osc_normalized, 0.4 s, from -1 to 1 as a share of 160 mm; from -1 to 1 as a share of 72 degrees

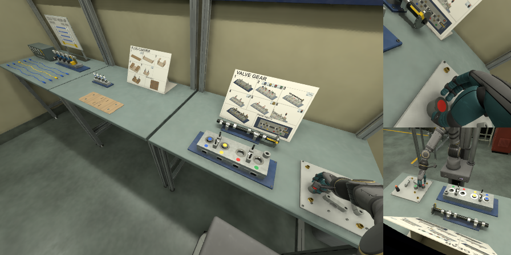R 450 -128 33, 0 0 -100, 100 -9 0, 29, tips 13 19 105, 20 61 105, 6 61 105. Base. Camera 10 198 596, 62 35 -71, 49 -87 0

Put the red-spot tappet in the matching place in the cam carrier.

[-0.001, 0.001, -0.006, 0.000, 0.000, 0.000, 0.37, 0.002, -0.005, 0.001, 0.000, -0.030, 0.000, 0.000, 0.005, 0.002, 0.000, 0.000, 0.000]
